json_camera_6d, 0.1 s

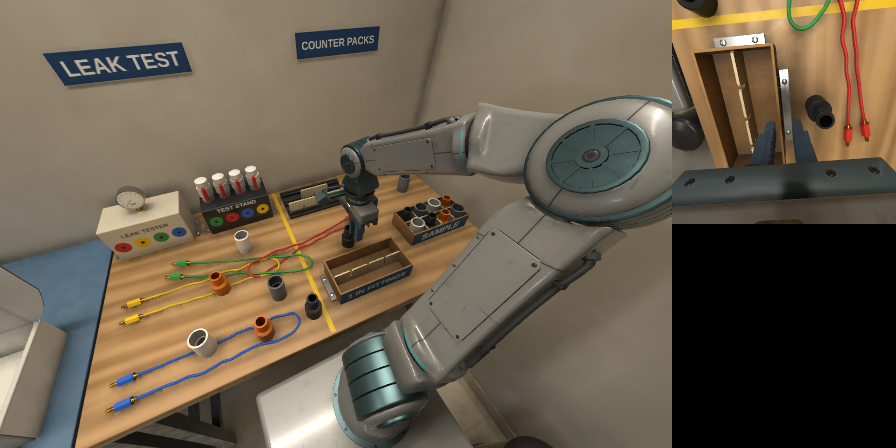R 53 24 666, 1 70 71, -42 -65 64, 19. Base. Head -26 46. Camera 607, 0 -70 -72
{"arm": {"position": [0.053, 0.024, 0.666], "rotation": [-0.909, 0.300, -0.288, -0.416, -0.647, 0.639], "gripper": 0.019}, "base": [0.000, 0.000, 0.000], "head": [-0.449, 0.800]}

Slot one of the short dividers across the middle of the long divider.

{"arm": {"position": [0.024, -0.008, 0.696], "rotation": [-0.909, 0.301, -0.288, -0.416, -0.649, 0.637], "gripper": 0.019}, "base": [0.000, 0.000, 0.000], "head": [-0.451, 0.800]}
